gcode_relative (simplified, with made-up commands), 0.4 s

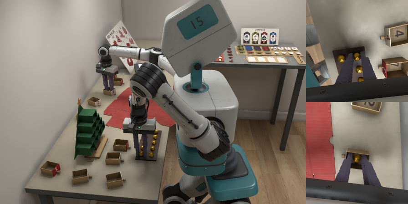R 487 -585 821, 0 -1 -100, 85 -52 0, 27. L 294 6 822, 0 -1 -100, 98 -18 0, 21. Base. Camera 255 989 1649, -2 -86 -50, -100 4 -3

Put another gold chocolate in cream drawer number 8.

T1 G91 G1 X-3.7 Y6.4 Z26.7 A0.3 B0.1 C0.8 S27.1
T2 G91 G1 X12.1 Y23.0 Z25.8 A0.2 B0.1 C3.6 S19.1
